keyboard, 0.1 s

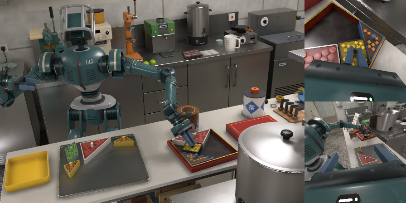R -638 623 1585, 97 24 9, 11 -10 -99, 110. L 151 942 1458, 50 72 -49, -70 0 -71, 13. Base. Camera 1008, -2 43 90, 100 6 0

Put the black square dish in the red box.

L> a1 f3 x13
